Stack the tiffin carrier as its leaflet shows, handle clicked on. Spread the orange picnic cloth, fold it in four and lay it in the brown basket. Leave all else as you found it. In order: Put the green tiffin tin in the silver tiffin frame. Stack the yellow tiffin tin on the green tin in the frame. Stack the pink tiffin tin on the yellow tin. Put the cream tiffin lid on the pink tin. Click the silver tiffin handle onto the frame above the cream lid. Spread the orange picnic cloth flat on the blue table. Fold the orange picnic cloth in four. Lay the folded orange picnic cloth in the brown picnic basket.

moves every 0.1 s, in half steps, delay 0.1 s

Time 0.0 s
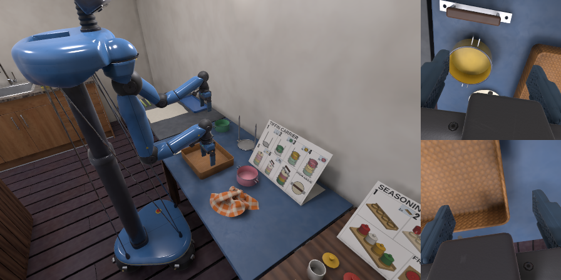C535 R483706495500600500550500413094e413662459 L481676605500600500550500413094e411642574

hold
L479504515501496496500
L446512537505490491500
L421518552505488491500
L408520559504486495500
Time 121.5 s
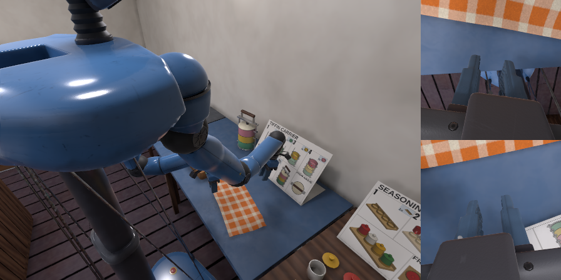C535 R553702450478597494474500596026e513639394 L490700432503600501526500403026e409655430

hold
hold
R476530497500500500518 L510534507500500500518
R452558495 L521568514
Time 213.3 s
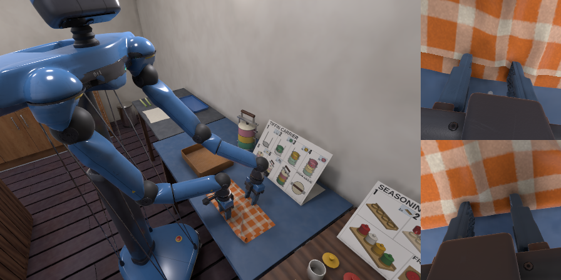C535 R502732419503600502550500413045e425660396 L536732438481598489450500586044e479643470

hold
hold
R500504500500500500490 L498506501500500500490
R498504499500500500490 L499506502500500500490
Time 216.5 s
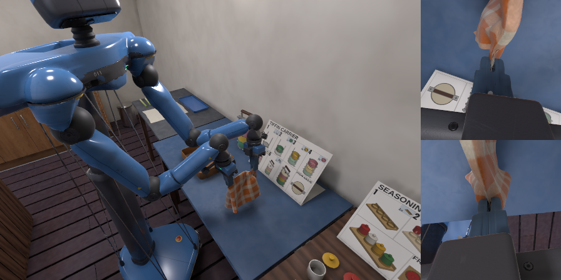C535 R510677420519598502561489421003e431658398 L540678444505597477441521578003e468653476

R581464523483452501500 L530462563488450497500
R592482528482446505500 L529480566493446504500
R593490531487446502500 L528490564494446507500
R591492532490446493500 L522492560495446505500
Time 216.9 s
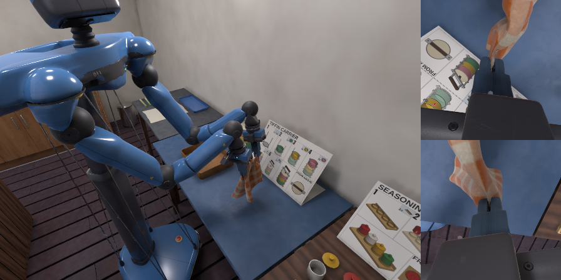C535 R528670425520598498585482451003e445648403 L547670457516595474417528549003e468653482

R587492531494448484500 L517492557495448503500
R577494528495454482500 L515494550493454496500
R566496523494460484500 L515496542493460490500
R551500519495470488500 L513498533494470490500
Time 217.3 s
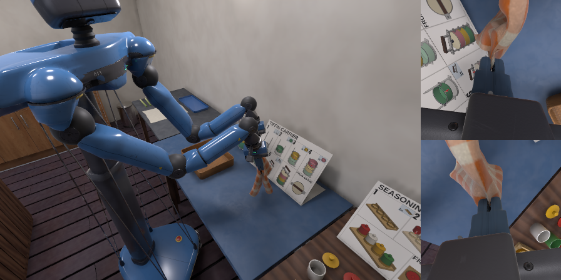C535 R548669432530595502595470491003e458636407 L552669470528593477405531510003e467655488

R538500513498480491500 L510498522496480493500
R519502505500490494500 L506500510497488495500
L501500502
R498500499
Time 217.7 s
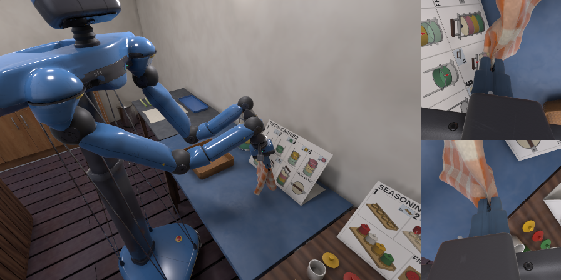C535 R554669434534594504594466500003e460633408 L553669473533592478406534500003e465656489

R498498499500500500500
hold
hold
hold
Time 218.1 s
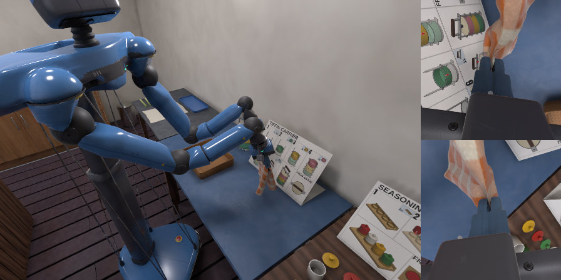C535 R553669434534594504594466500003e460634408 L553668473534591478406534500003e465656489

hold
hold
hold
hold
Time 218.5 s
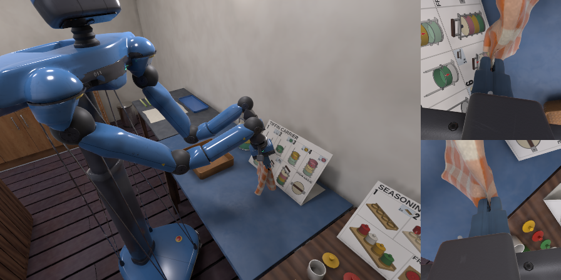C535 R554669434534594504594466500003e460634408 L553669473534591478406534500003e465656489

hold
hold
hold
hold
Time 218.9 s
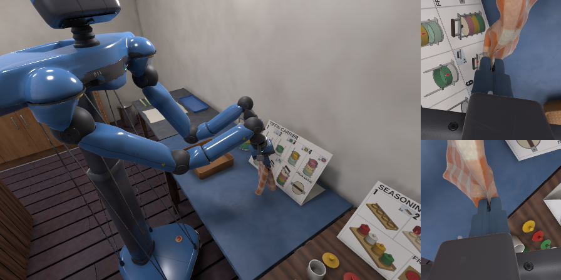C535 R553669434534594504594466500003e460634408 L553669473534591478406534500003e465656489

hold
hold
hold
hold
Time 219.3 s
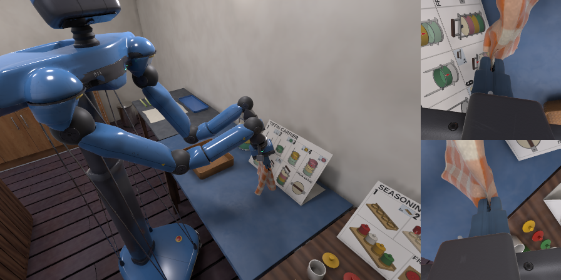C535 R553669434534594504594466500003e460634408 L553669473534591478406534500003e465656489

hold
hold
B499500502
B497501510
B493501523
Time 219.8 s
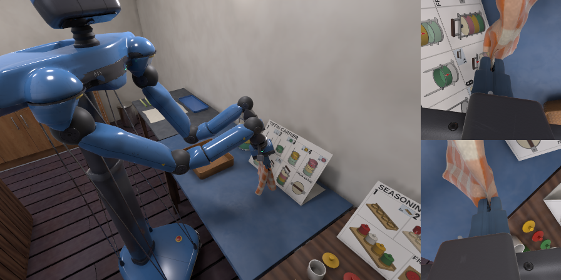C535 R553669435534594504594466501003e460634409 L553669474534592478406534499003e464656490

B489501537
B485502549
B481502558
B479502566
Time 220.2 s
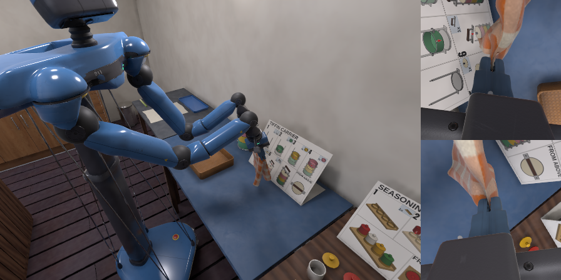C535 R550669453533594508594466510003e459634418 L545669492536592482407534490003e455656498

B478502570
B478502571
B479501569
B481501564
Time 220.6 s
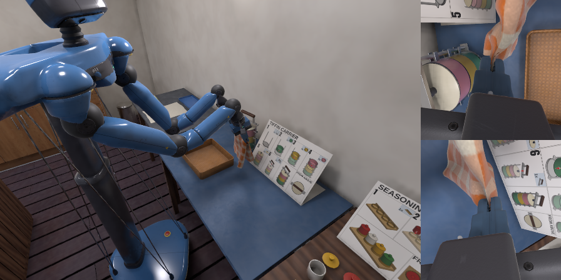C535 R534669491531594514589466530003e454634436 L522669528539591489411534470003e433656514

B483501555
B486502544
B490501532
B495501518
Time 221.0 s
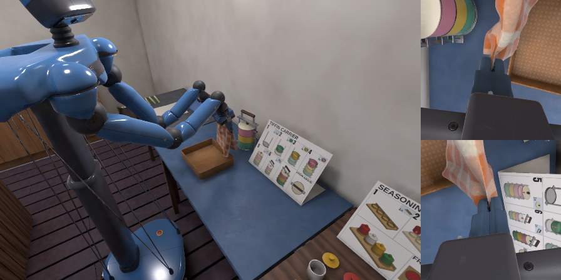C535 R516669518528594519583466545003e447634450 L498668552540591496418535455003e412656523

hold
hold
hold
hold
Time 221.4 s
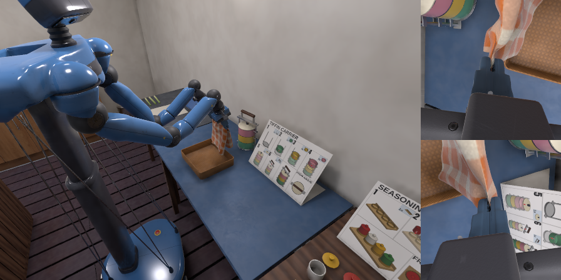C535 R513669522528594520581466548003e445634453 L493668556540591497419535453003e409656525

hold
hold
hold
hold
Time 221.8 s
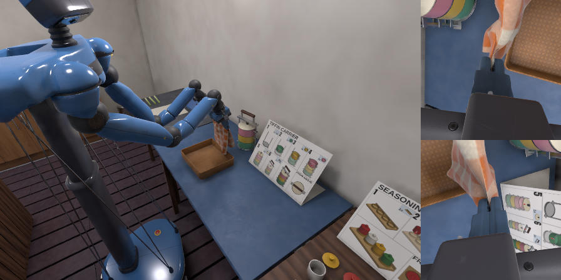C535 R513669522528594520581466547003e445634453 L493668556540591497419535453003e409656525

R500522500 L500522500
R498546499 L498546499
R492562498 L492564498
R487568496501500498500 L487572496
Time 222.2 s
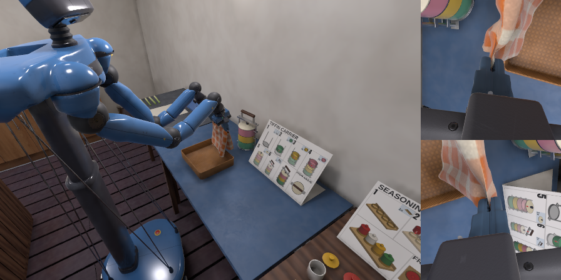C535 R513676522527594520581466547003e444636451 L493675555540592497419534453003e405658523

R478574490 L477574492
R469570483499500502500 L471570485499500502500
R461562476499500504500 L461562476497500503500
R454554472497500503500 L454556470497500503500
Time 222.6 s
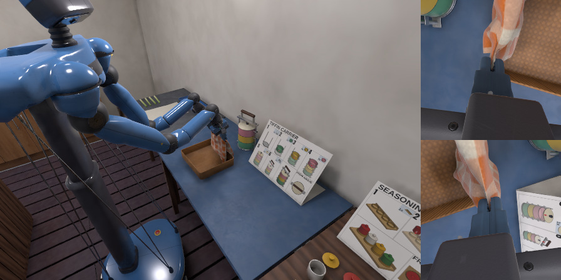C535 R508690520527594520581467548003e440641448 L489690554540592497419534453003e399661519

R449552469497500503500 L449552469499500504500
R447550466496500505500 L445548466496500505500
R449550467496500505500 L447548468496500505500
R449552469496500505500 L449552469496500505500
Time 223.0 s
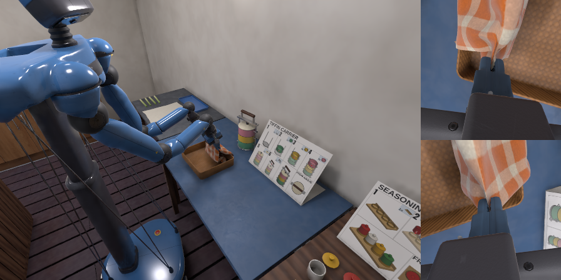C535 R497702513524595518582470548003e432649441 L478702547537593495418530452003e387665513

R450554471 L451554469
R452554470499500504500 L452554470499500504500
R451554469499500504500 L451554469499500504500
R451554469499500504500 L451554469497500503500
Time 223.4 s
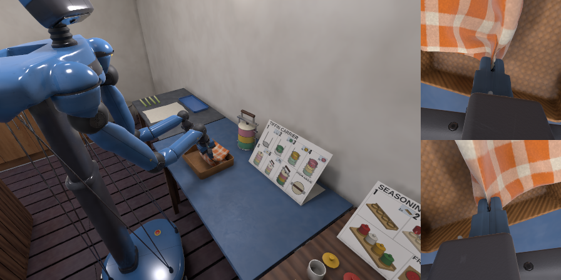C535 R486714507521596516583474549003e425656434 L467714540534594493417527452003e376666507

R452550472496500505500 L452550472496500505500
R457546475496500505500 L457544475496500507500
R466536480496500507500 L468536481496500507500
R477524485495500509500 L477524487495500509500
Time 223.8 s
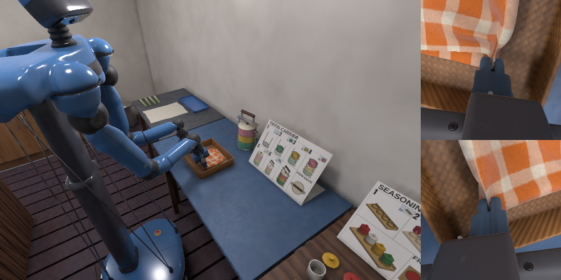C535 R476725501518597514584477549003e418660428 L456725534530595491416522451003e367667503

R490512493496500507500 L488512492
hold
hold
hold
